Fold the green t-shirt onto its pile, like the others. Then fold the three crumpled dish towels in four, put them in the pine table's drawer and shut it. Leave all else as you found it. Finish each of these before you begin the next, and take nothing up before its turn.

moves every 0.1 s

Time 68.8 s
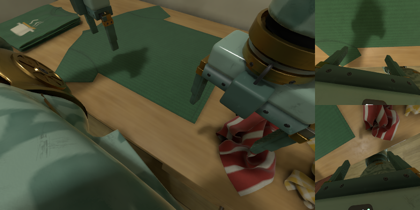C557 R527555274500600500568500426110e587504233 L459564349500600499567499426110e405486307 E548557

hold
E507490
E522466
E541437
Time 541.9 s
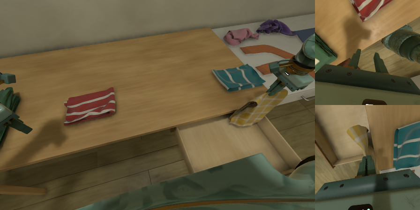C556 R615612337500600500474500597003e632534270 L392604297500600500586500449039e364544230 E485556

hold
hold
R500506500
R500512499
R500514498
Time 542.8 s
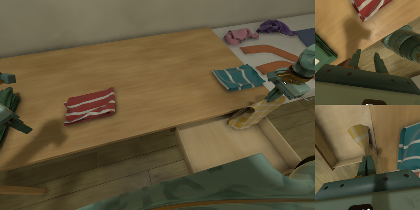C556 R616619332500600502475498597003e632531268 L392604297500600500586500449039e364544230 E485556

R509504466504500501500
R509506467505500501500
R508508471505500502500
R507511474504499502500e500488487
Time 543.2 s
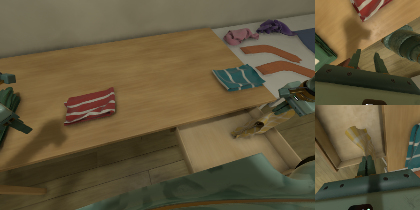C556 R620622318498600509475491596003e632518262 L392604297500600500586500449039e364544230 E485556

R506513476504500502500
R506514477503500501500
R506514477502500501500
R506515478502500501500
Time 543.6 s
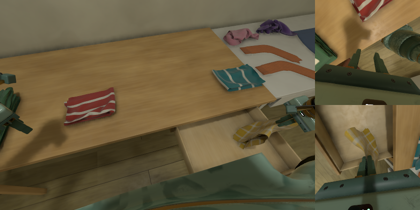C556 R623628309496599513475486596003e632516258 L392604297500600500586500449039e364544230 E485556

R505514480
R503509488501500500500
R501503496
hold
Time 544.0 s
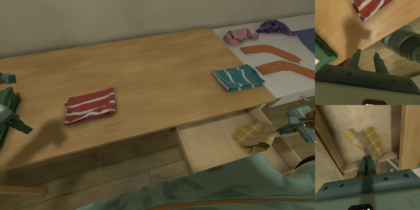C556 R624632303496599515475484596003e632516258 L392604297500600500586500449039e364544230 E485556

hold
hold
hold
hold
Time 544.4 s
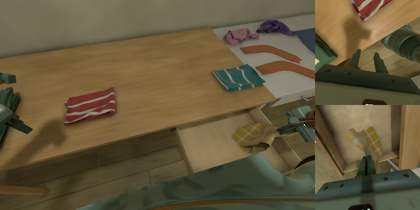C556 R624632303496599515475484596003e632516258 L392604297500600500586500449039e364544230 E485556

hold
hold
hold
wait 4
R500497499
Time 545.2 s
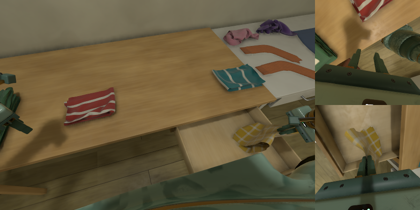C556 R624632303496599515475484596003e632516258 L392604297500600500586500449039e364544230 E485556

R501494500
R501489500499501500500
R501485501499503500500
R501481501499503499500
